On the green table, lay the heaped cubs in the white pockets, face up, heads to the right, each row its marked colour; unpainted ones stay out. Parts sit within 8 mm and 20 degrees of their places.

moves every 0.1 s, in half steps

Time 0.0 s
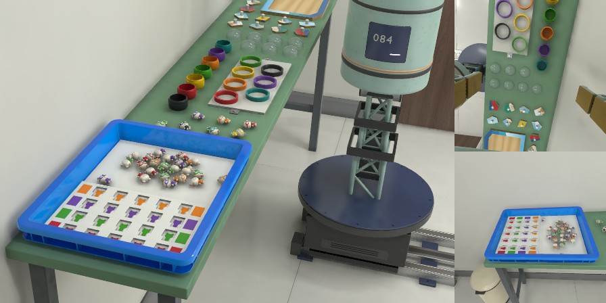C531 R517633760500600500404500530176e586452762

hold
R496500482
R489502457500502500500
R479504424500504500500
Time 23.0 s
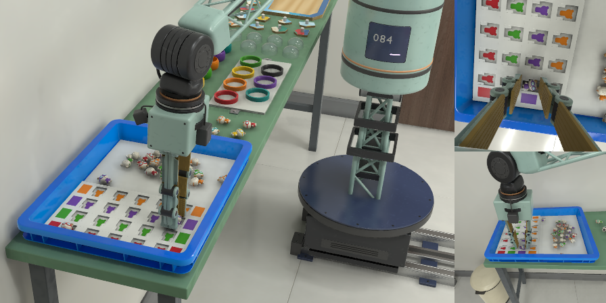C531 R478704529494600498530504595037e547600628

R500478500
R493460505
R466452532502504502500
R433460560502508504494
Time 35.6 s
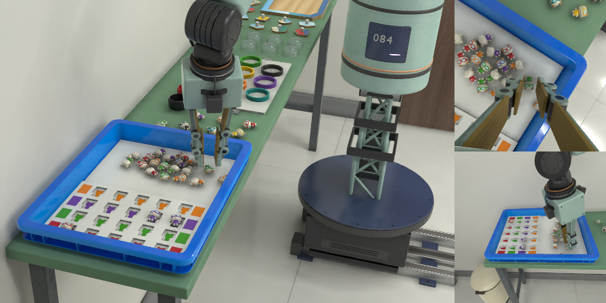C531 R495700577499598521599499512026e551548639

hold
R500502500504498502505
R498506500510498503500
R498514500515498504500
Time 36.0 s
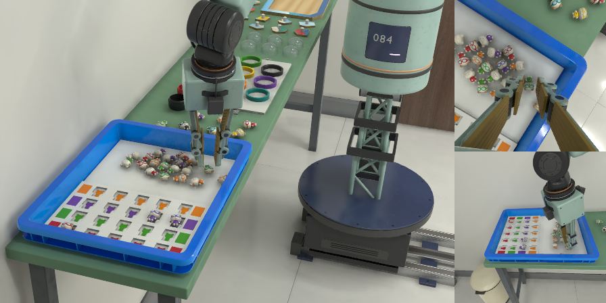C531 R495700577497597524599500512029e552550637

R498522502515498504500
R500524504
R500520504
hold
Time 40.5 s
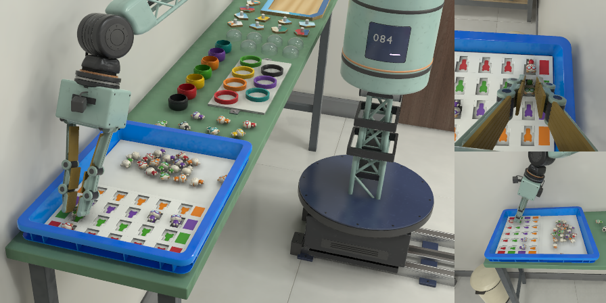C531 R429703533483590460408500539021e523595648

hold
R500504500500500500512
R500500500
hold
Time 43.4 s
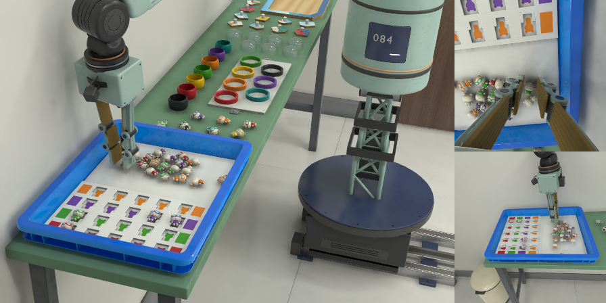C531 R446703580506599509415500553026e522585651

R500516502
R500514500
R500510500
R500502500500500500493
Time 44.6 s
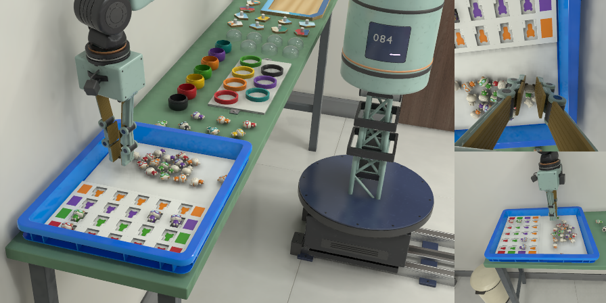C531 R446699578505600506415501552021e522580651

R491464421469490510500
R489480409461488515500
R491494404458486517500
R491498404454486519500
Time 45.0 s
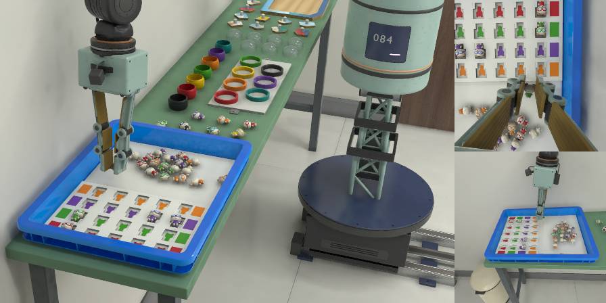C531 R444694558496598480409504542021e525569652

R489502407452486520500
R489502407452488522500
R487508407456488521500
R487514409460490521500
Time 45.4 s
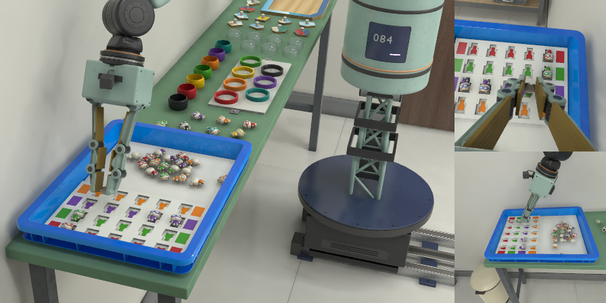C531 R442695539486587452405503532021e526564652

R487514427470494516500
R492514449479496511500
R497510470
R499504488
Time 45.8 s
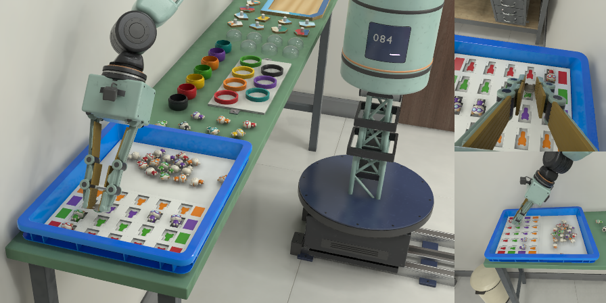C531 R440698530483580443405501530021e526569651

R500500496496500502500
hold
hold
hold
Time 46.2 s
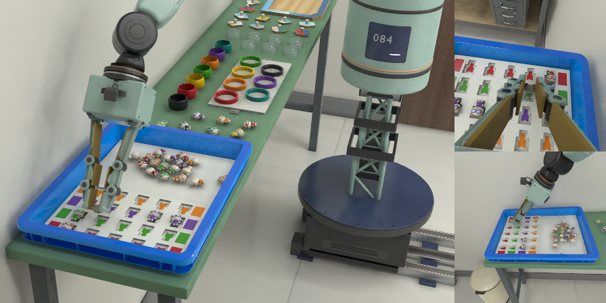C531 R440698529482579442405500530021e526569650

hold
R500514500
R502526500498500500500
R502530498
R500520500
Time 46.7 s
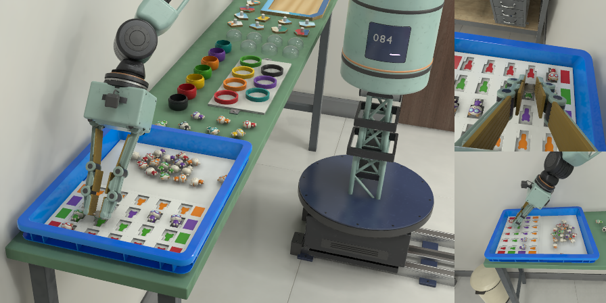C531 R441702529482579441405500530021e526572650

R500506504
R503502508
R503496510
R503494510
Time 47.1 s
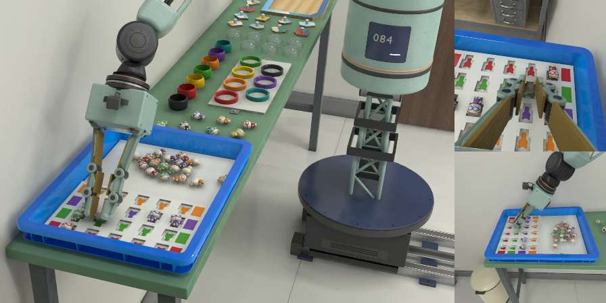C531 R441703530481578441405500530021e526571650

R504492514
R506494517502500500497
R507498521
R507500521
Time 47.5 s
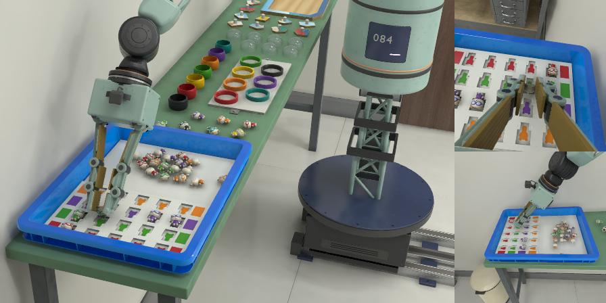C531 R442701533481578441405500530021e526567652

R507506521
R506508517
R500504502
R494496483
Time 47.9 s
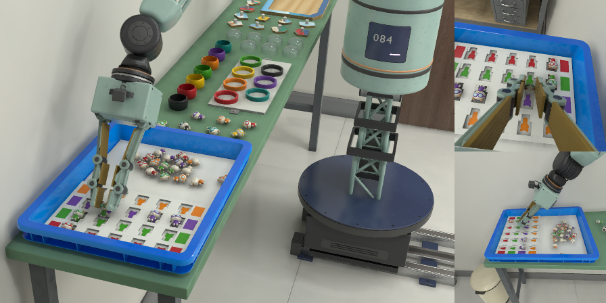C531 R443702536481578441405500530021e526565653

R489492461
R486492451
R487498457
R493504475
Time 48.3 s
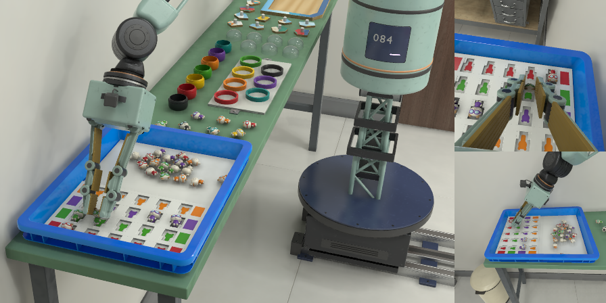C531 R440701528482580442405500530021e526573650

R499508494
R503514510
R504516516
R504512514
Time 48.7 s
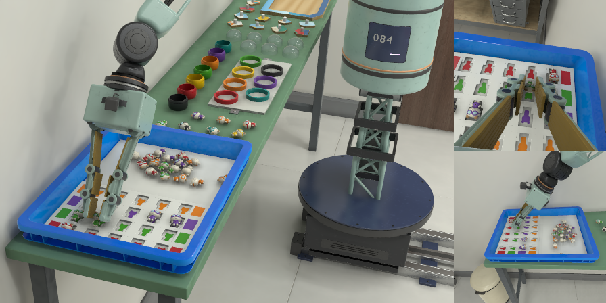C531 R441703529481579441405500530021e526573650

R501506508
hold
hold
hold
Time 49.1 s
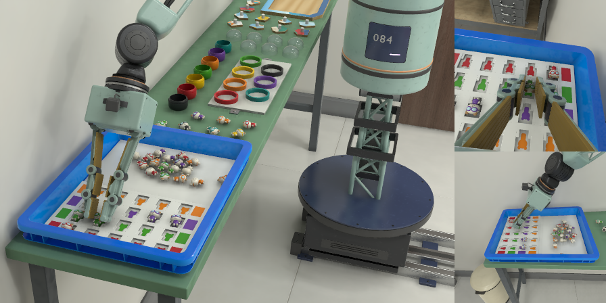C531 R441704530481579441405500530021e526573650

R502500500500500500512
hold
hold
R500500500
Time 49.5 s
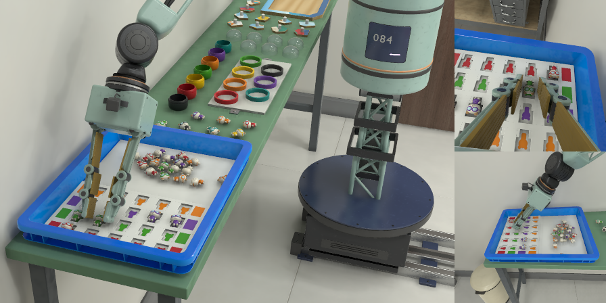C531 R441704530481579441405500530033e526572650

hold
hold
R500490500
R500470500
R508454519504500498500
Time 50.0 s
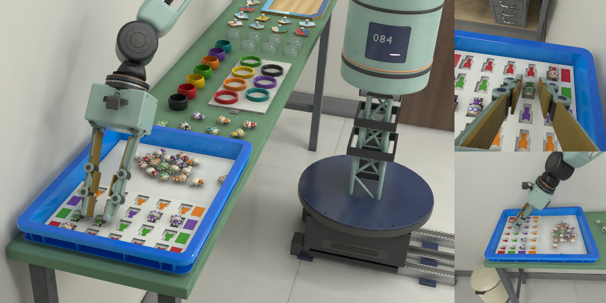C531 R441701530481578441405500530033e526570650

R523454556511502493500
R537466590519506490488
R543478608527506487500
R545488611532506484500
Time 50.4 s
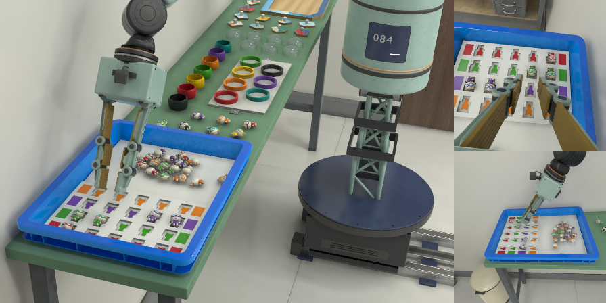C531 R447693545483585449406502533029e529552655

R543496612534508482500
R545498611536510484500
R545502611538510483500
R545506611538508483500
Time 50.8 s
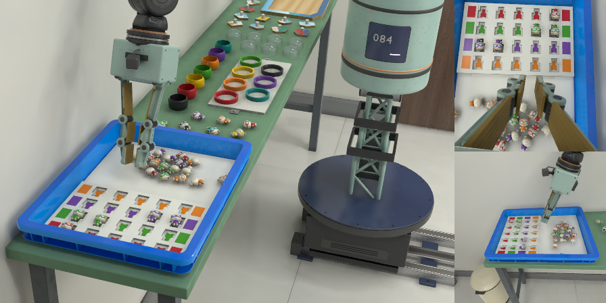C531 R456693567490594469408503540021e531540659

R543512612538508483500
R541518610537508486500
R541522606533508488500
R537530594527508491500
